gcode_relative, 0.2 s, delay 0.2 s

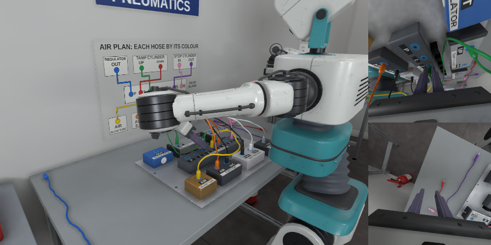R 401 -438 172, 1 -1 -100, -24 97 -1, 36. L 386 150 71, -20 -69 -70, 97 -25 -3, 13. Base. Camera -167 799 462, 67 -66 -33, -70 -71 1

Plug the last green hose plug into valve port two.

T2 G91 G1 X0.0 Y-0.1 Z-9.5 A0.0 B0.0 C0.0 S0.0
